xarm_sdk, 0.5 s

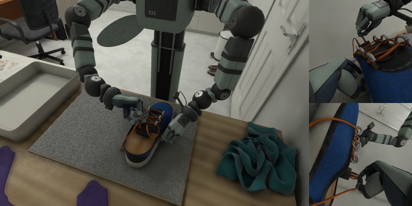R 621 89 138, 70 60 -39, -53 80 28, 0, tips 12 38 90, 16 42 91, 6 38 53, -9 36 47. L 576 156 36, 34 -47 -81, -89 11 -43, 7, tips 14 -26 90, 15 -53 92, 6 -36 62, -8 -34 55. Base. Camera 939 223 582, -68 -19 -71, -30 95 3
right.set_servo_cartesian([621.3, 89.1, 138.2, 144.3, 61.5, -178.8])
right.set_gripper_position(0)
right.move_thumb(12.0, 37.8, 89.8)
right.move_index(16.1, 42.5, 91.4)
right.move_middle(5.8, 37.7, 52.8)
right.move_ring(-8.7, 36.1, 47.1)
left.set_servo_cartesian([576.3, 156.1, 36.1, -152.0, -22.7, -108.7])
left.set_gripper_position(69)
left.move_thumb(13.8, -25.6, 90.3)
left.move_index(14.7, -53.0, 92.0)
left.move_middle(5.6, -36.5, 61.9)
left.move_ring(-8.0, -33.6, 55.4)
base.move(0.0, 0.0, 0.0)

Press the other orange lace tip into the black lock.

right.set_servo_cartesian([622.2, 89.0, 140.0, 145.7, 60.8, -177.7])
right.move_thumb(19.8, 60.7, 67.9)
right.move_index(23.2, 18.0, 66.4)
right.move_middle(5.8, 37.7, 52.7)
right.move_ring(-9.0, 35.4, 46.9)
left.set_servo_cartesian([577.9, 155.3, 35.3, -152.1, -22.8, -108.7])
left.set_gripper_position(73)
left.move_thumb(14.7, -25.7, 90.4)
left.move_middle(5.6, -36.4, 61.3)
left.move_ring(-8.0, -33.7, 55.1)
base.move(0.0, -0.1, 0.0)
